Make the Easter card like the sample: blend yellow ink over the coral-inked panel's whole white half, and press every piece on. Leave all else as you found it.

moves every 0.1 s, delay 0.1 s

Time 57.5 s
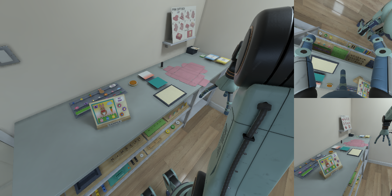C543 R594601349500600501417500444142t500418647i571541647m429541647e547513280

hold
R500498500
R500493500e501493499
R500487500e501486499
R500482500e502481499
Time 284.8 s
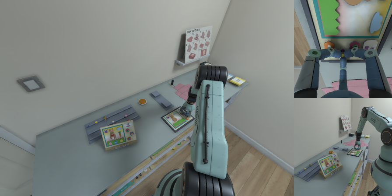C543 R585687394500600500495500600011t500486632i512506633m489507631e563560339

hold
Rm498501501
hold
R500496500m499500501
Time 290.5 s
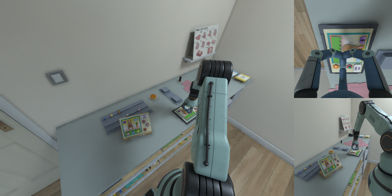C543 R585676394501600500495500600000t500492632i506504633m493503633e562553335

B501512500
B500505500
hold
Ri497500498
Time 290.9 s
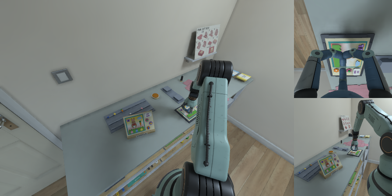C543 R585676394501600500495500600000t500492632i506504633m493503633e563553335

hold
hold
hold
hold
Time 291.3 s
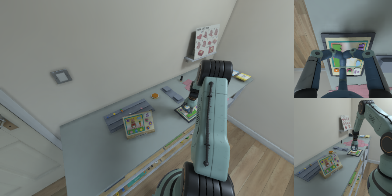C543 R585676394500600500495500600000t500492632i506504633m493503633e562553335

R486500501500501500500
R469501503500503500500t500500499i499501498m500499498
R452501504500505500500t500493500i505504499m494503499
R442502505500506500500t500487501i511507500m488506500
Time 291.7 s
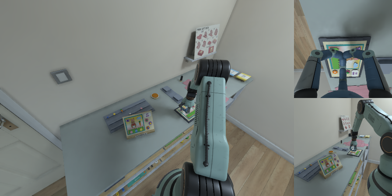C543 R576676395501600500498500600000t500492632i507505632m493504632e556552336

R437501506501507501500t500488501i511507501m488506501
R436501506501507501500m492504501
R435502505500507501500i504502500
R434502505500507501500i501500500m500501500
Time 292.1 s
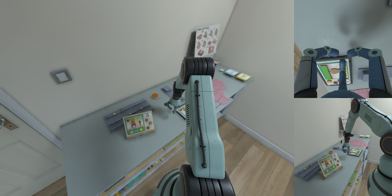C543 R544677398500600501510499600026t500479633i518512633m481510633e540552337

R436502506501506501500
R436502506501506501500t500501500i500499500
R436501506500507501500
R436501505500507501500i499499500m501500500
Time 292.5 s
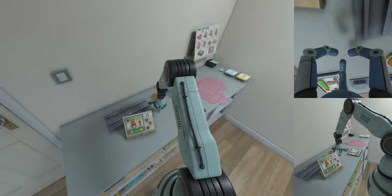C543 R516677400500600501520499598026t500479633i518511633m482510633e525555337

R436502505501507501500
R436502506501507501500
R437502506500506501500
R436502506500506501500
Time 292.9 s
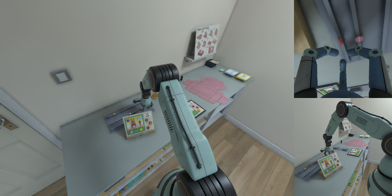C543 R491678402499600502529498596025t500480633i517510633m482510633e511562337

R435502506501507501500
R435502506501507501500
R437502506501506501500
R440502506501506501500
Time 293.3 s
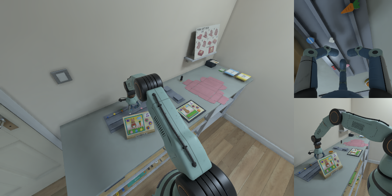C543 R462679405499600502538498592025t500480633i517510633m482510633e497576336

R452501505501505501500
R465501504501504501500
R482500502
R495501501500500501500
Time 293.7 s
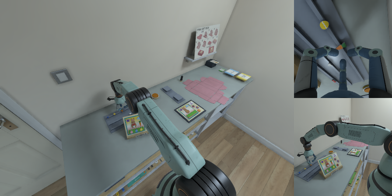C543 R443679406499600503545498589024t500480633i517510633m483510633e490591335

hold
hold
hold
hold
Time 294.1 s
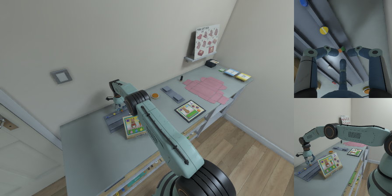C543 R443680407498600503545498589024t500480633i517510633m483510633e490592335

hold
R500508500500501500500
R500516500501502500500
R500518500
R500514500
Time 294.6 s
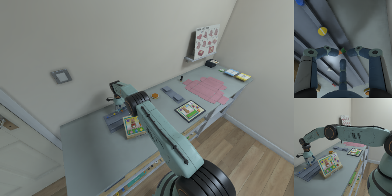C543 R443684407498600504546498589024t500480633i517510633m483510633e490595336

R500508500
hold
hold
Rt500505500i496497500m504498500
hold
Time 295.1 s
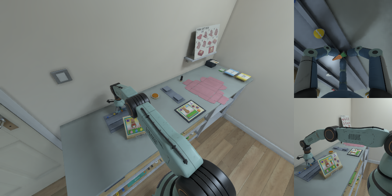C543 R443687407498600504546498589024t500480633i517510633m483510633e489596336

Ri496497500m504497500
Rt500504500i495497500m504497500
Rt500499500i495497500m504497500
Ri498499500m501500500
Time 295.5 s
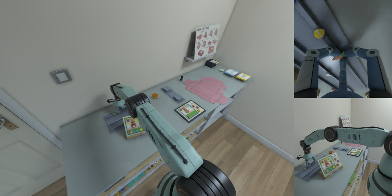C543 R443687407498600504546497589014t500484633i512507633m487508633e489596336

R500501500t500503497i496498496m505498496
Rt500506496i493497494m507496494
Rt500504498i496498497m504497497
Rt500504498i496497497
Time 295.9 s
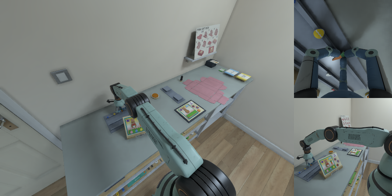C543 R443687407498600504546497589012t500484632i511506632m490508632e490597336

R500498500t500504499i496498498m503497498
R500495500t500504498i496498498m504496497
R501492500t500503499i499500500m503497498
R509487500i499500500m504496498
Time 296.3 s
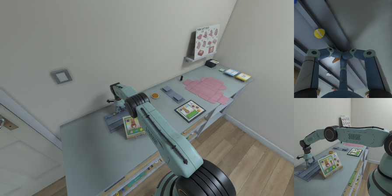C543 R443685407498600504546498589005t500487632i505503629m491507631e490594336

R521484500t500503499i500500501
R541488501
R558496502
R565499503t500504498i499499500m504496497
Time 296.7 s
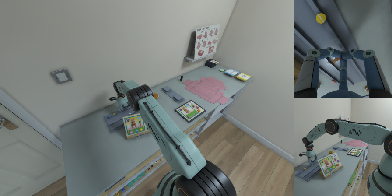C543 R456680407498600504546497589005t500487633i506503630m491507632e498577337

R565499503t500505497i498499499m505496496
R565500502i499500500m505496497
R566500502499499500500
R567500502i499500499m505495496
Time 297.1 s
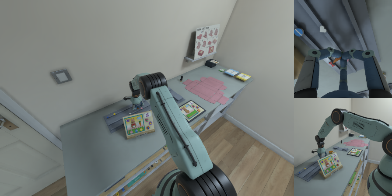C543 R485680408498600504546498589004t500487633i505503630m491507632e512566339

R566500502t500503498
R566500503
R565499503i500500501
R565500502
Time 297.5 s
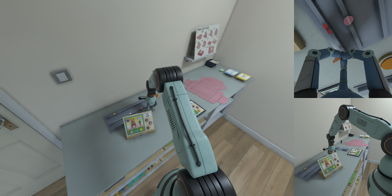C543 R514680409497600504545498589004t500487633i504503629m491508632e527562341

R566500502
R566500503
R566500503
R565500503
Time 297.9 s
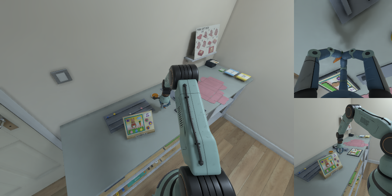C543 R544680410497600504545498589004t500487633i505503630m491508632e543561342

R565500503
R565501503
R565500502500499500500
R565500502i500500499
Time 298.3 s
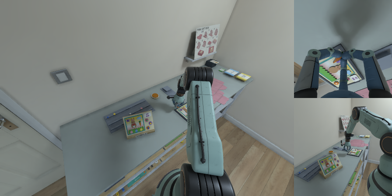C543 R576680411497600503545498589004t500487633i505503630m491508632e559566342

R561501503
R546505502t500504498i499500499
R529509501
R514507501t500503498
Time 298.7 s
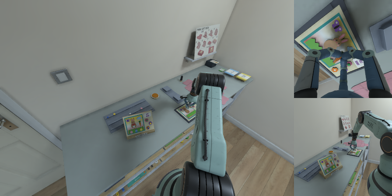C543 R596682412497600503544499590004t500487633i505503629m491508632e570574342

hold
hold
hold
hold
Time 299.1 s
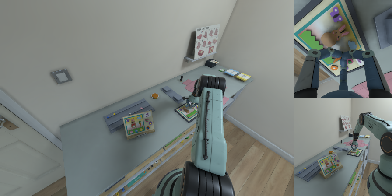C543 R598683412497600503545498590004t500487633i505503629m491507632e571575342

hold
hold
R500502501500510499500
R500505502500520499500
R500506502500522500500
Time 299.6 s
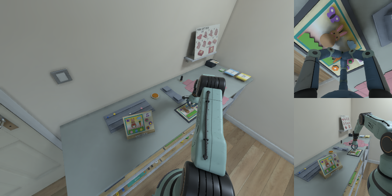C543 R598684413499600504561498579004t500487633i505503629m491507632e571575342

R500506502500519500500m505494495
R500507501500511500500t500505497i498499499m506494494
R500508501t500503498i499500500m505495496
R500506500i500501500
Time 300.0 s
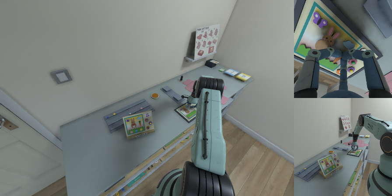C543 R599687413499600504571498570003t500487633i504502629m491507632e571578343

R500502500
Rt500504498i500500499
hold
Rm506494495
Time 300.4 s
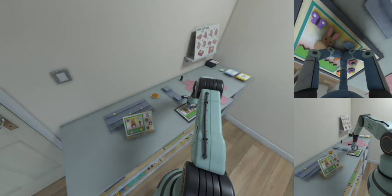C543 R599687413499600504571498570004t500487633i505502629m491508632e571578343

Rt500504497i499500500
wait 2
Rt500502499m503497498
Rt500500501i500500499m501500500
Rt500498500i502501500m498501500
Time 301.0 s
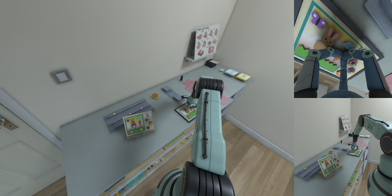C543 R599687413499600504571498570004t500487633i504502629m491508632e571578343

Rt500495500i504502500m496502500
Rt500495500i505503501m496502500
hold
Rt500499500i505503502m498500500
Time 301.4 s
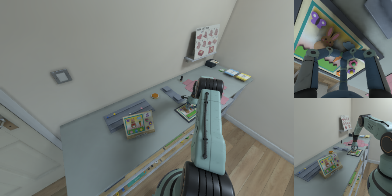C543 R599688413499600504571498570012t500483633i508504629m488509632e571578343

Ri505503502m498499500
R500498500i504503502
R500494500i503502502
R500494500
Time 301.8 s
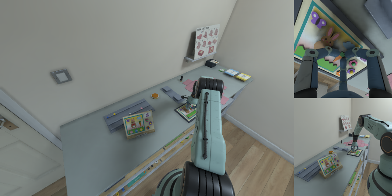C543 R598687413499600504571498570017t500482633i513507631m486509632e571577343

R500497500t500501500
hold
hold
Rt500506499i496498500m504497500
hold
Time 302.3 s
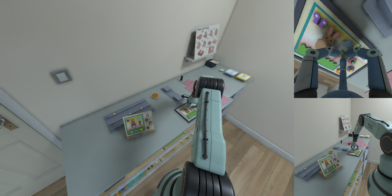C543 R599686413499600504571498570017t500483633i514508632m486508632e571577343

Rt500505500i496498500
Rt500504500i496497500m504498500
Rt500504500i496497500m504498500
Rt500504500i496497500m504498500
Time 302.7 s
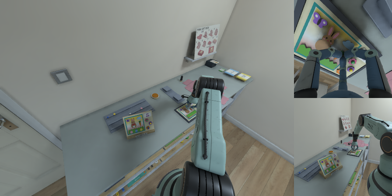C543 R599686413499600504571498570005t500490632i509505633m490505633e571577343

Rt500504500i496498500m504498500
Rt500502500i498499500
R501501497t500502498i496498497m504498497
R502502493t500503498
